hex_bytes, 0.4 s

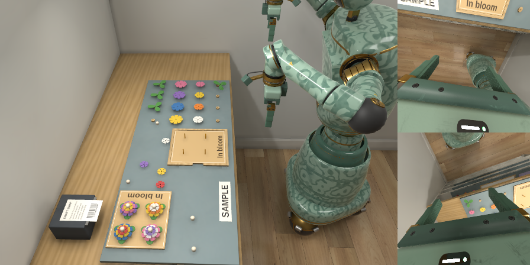R 284 615 1260, 0 100 0, -14 0 -99, 110. L 215 685 824, 0 100 0, 14 0 99, 110. Base. Camera 924, -2 68 73, 100 2 0

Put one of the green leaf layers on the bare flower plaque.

8008008008008008000008008008008008008000009FBBEA62A
